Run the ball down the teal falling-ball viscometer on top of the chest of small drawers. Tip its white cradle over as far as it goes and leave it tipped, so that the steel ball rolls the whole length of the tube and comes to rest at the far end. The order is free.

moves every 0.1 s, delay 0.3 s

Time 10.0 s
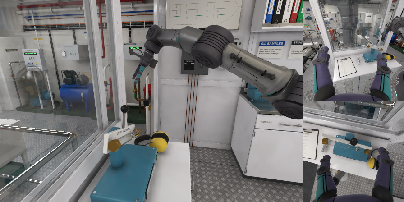C518 R484529402453588491489504599083t500450596i508549597m492550596e538500363 L579499250409507541542510590083t500550596i508451597m492451597e664520214

hold
hold
hold
hold
hold
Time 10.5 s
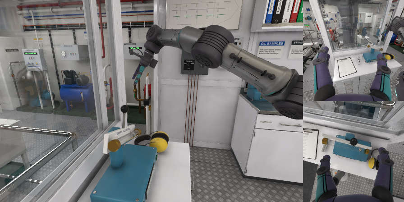C518 R484529402453588491489504599083t500450596i508549597m492550596e538500363 L579499250409507541542510590083t500550596i508451597m492451597e664520214

hold
hold
hold
hold
hold
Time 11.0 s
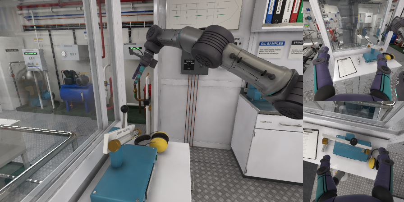C518 R484529402453588491489504599083t500450596i508549597m492550596e538500363 L579499250409507541542510590083t500550596i508451597m492451597e664520214

hold
hold
hold
hold
hold
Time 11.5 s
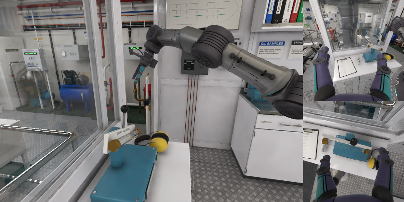C518 R484529402453588491489504599083t500450596i508549597m492550596e538500363 L579499250409507541542510590083t500550596i508451597m492451597e664520214

hold
hold
hold
hold
hold
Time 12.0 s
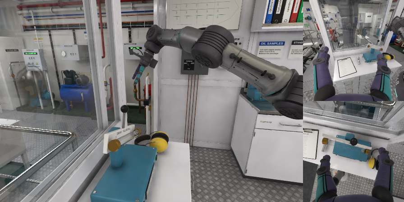C518 R484529402453588491489504599083t500450596i508549597m492550596e538500363 L579499250409507541542510590083t500550596i508451597m492451597e664520214

done
